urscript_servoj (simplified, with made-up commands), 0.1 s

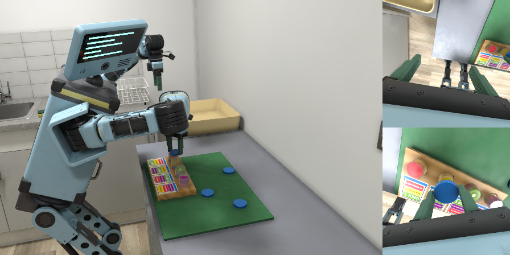R joints 132 33 -103 120 100 -80 47, 405 -110 116, 0 0 -100, 61 -79 0, 49. L joints 145 47 -82 111 -60 109 -110, 397 216 327, 0 0 -100, 0 -100 0, 100. Torso joints 414. Base. Camera 170 -1415 717, 22 91 -35, 97 -25 -4
right: servoj([2.3011, 0.5775, -1.7890, 2.0909, 1.7442, -1.4016, 0.8193])
right: rq_move(142)
left: servoj([2.5338, 0.8230, -1.4360, 1.9316, -1.0408, 1.9006, -1.9169])
left: rq_move(23)
set_torso([0.414])
set_base([0.000, 0.000, 0.0000])

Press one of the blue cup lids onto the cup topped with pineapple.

right: servoj([2.2699, 0.5749, -1.8079, 2.0949, 1.7038, -1.3816, 0.8286])
right: rq_move(156)
set_base([0.000, 0.000, 0.0001])
